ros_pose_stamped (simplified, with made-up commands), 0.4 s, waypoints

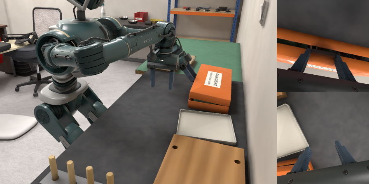R 455 -133 131, 1 -1 -100, -100 0 -1, 60. L 537 165 70, 63 0 -77, 0 100 0, 60. Base. Camera 665 -967 494, -31 85 -42, 94 35 1
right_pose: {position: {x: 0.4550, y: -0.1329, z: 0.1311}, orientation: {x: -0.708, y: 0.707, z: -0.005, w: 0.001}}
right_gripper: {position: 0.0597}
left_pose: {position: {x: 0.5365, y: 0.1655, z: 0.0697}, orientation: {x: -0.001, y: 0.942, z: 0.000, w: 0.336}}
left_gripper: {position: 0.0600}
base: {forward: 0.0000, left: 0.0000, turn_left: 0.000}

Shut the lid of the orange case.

right_pose: {position: {x: 0.4555, y: -0.1328, z: 0.1307}, orientation: {x: -0.708, y: 0.707, z: -0.005, w: 0.000}}
left_pose: {position: {x: 0.5361, y: 0.1668, z: 0.0412}, orientation: {x: -0.001, y: 0.947, z: 0.000, w: 0.321}}
left_gripper: {position: 0.0505}
